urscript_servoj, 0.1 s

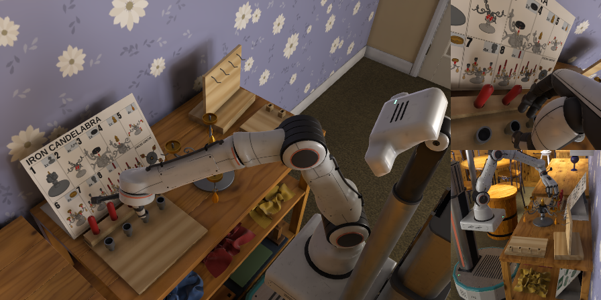R joints -42 22 95 -63 77 80, 586 297 97, 0 0 -100, 75 -66 0, 37, tips 21 37 177, 34 96 178, 9 96 177, -14 57 94, -31 56 85. Torso joints 381. Base. Camera -103 727 1154, 44 -53 -72, -76 -65 1
servoj([-0.7309, 0.3774, 1.6545, -1.0971, 1.3438, 1.3933])
rq_move(185)
set_thumb([0.021, 0.037, 0.177])
set_index([0.034, 0.096, 0.178])
set_middle([0.009, 0.096, 0.177])
set_ring([-0.014, 0.057, 0.094])
set_little([-0.031, 0.056, 0.085])
set_torso([0.381])
set_base([0.000, 0.000, 0.0000])

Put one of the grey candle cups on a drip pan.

servoj([-0.7311, 0.3831, 1.6593, -1.0966, 1.3342, 1.4047])
rq_move(184)
set_thumb([0.021, 0.037, 0.176])
set_index([0.034, 0.096, 0.177])
set_little([-0.030, 0.055, 0.084])
set_base([0.000, 0.000, -0.0001])
